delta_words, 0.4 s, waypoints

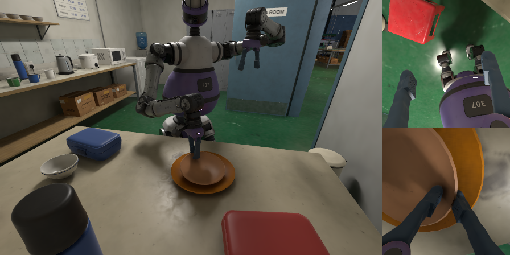R 14 412 589, 5 99 -12, -39 14 91, 13. L 285 117 909, 0 100 0, -85 0 -53, 100. Camera 454, 0 44 90, 100 0 0

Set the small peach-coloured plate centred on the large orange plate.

R down 1 open 11 L right 0
